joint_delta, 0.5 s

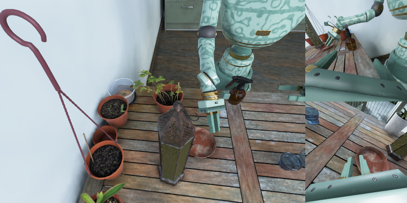R joints 11 0 2 84 31 -45 137, 565 -213 50, 79 18 -59, 49 -77 41, 20. L joints 18 27 -32 66 146 -95 71, 364 111 74, -12 -98 -14, -89 18 -43, 110. Torso joints 390. Camera 919 -392 676, -60 -12 -79, -12 99 -6

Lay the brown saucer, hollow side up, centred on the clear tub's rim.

R527514489414513568460500 L500500500499500499500500
